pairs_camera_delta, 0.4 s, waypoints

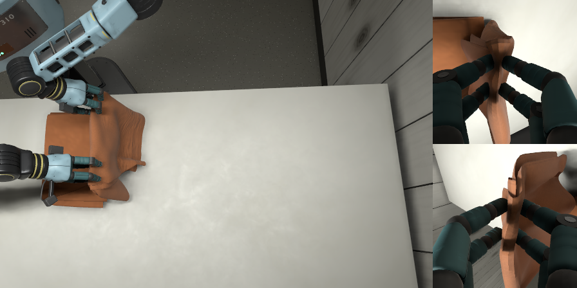R -312 72 973, 69 13 71, -72 17 67, 4, tips 19 -3 129, 19 17 129, -19 12 128, -19 -9 128. L -318 -107 1013, 44 18 88, 90 -12 -43, 3, tips 18 4 128, 19 -15 130, -19 -20 129, -19 -2 128. Base. Camera 1188, 0 -22 -98

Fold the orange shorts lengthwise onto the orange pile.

R: position x=-41 y=+11 z=+38 rotation rx=-0.4 ry=-1.4 rz=+0.0 grip=-4 thumb thumb_x=-1 thumb_y=+22 thumb_z=-14 index index_x=+0 index_y=-32 index_z=-17 middle middle_x=+0 middle_y=-26 middle_z=-15 ring ring_x=+0 ring_y=+24 ring_z=-16 | L: position x=-42 y=+11 z=+38 rotation rx=-0.1 ry=-0.2 rz=+0.0 grip=-3 thumb thumb_x=+1 thumb_y=-18 thumb_z=-12 index index_x=+0 index_y=+33 index_z=-21 middle middle_x=+0 middle_y=+29 middle_z=-14 ring ring_x=+0 ring_y=-28 ring_z=-23 | base forward=+0 left=+0 turn_left=+0.0
